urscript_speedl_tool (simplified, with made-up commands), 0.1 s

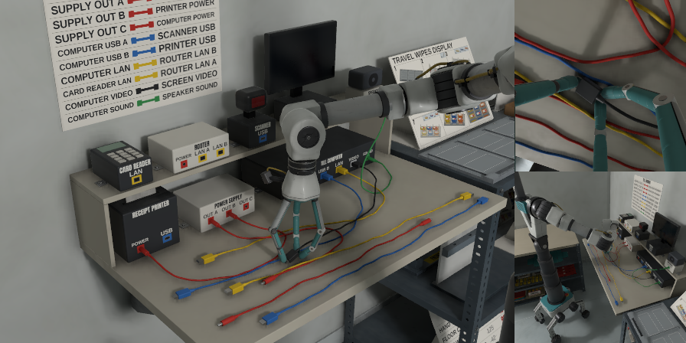R 84 757 1189, -3 100 -2, 83 3 56, 24, tips 0 -38 199, 7 4 200, -7 4 199. Base. Camera 1621, 0 42 91, 100 1 0

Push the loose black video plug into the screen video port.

speedl(in_tool([-0.002, 0.000, -0.008, 0.65, -0.06, 0.00]), a=5)
rq_move(218)
set_thumb([0.000, 0.000, 0.000])
set_index([0.000, 0.000, 0.000])
set_middle([0.000, 0.000, 0.000])
set_base([0.000, 0.000, 0.00])
